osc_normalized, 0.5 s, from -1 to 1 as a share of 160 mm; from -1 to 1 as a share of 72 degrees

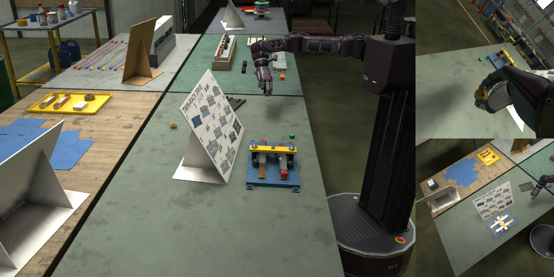R 548 -142 115, 0 0 -100, 10 99 0, 21, tips 12 21 104, 19 55 105, 5 55 105, -8 35 47, -18 35 43. Base. Camera 1244 1353 739, -24 -85 -46, -96 28 -2

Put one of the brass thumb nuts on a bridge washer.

[-0.019, -0.006, 0.010, 0.001, -0.002, 0.000, 0.85, 0.000, 0.000, 0.000, 0.000, 0.000, 0.000, 0.000, 0.000, 0.000, 0.000, 0.000, 0.000, 0.000, 0.000, 0.000, 0.112, 0.023, 0.080]
